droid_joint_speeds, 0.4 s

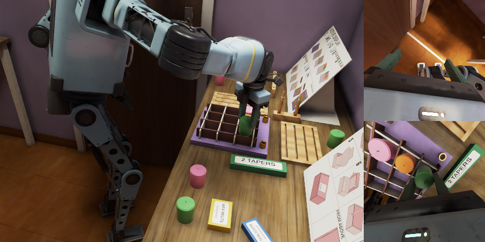R joints 82 80 -87 106 -99 73 19, 384 -469 901, 1 0 -100, 13 -99 0, 46. L joints -36 8 -10 109 0 -25 3, 138 196 638, 52 -16 -84, -18 -98 7, 110. Torso joints 491. Base. Camera -141 -1168 1447, 32 77 -55, 93 -37 3

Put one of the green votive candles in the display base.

[-0.11, -0.06, -0.05, -0.09, -0.06, -0.14, 0.00, 0.68, 0.00, 0.00, 0.00, 0.00, 0.00, 0.00, 0.00, 0.00, 0.000, 0.000, 0.000, 0.000]
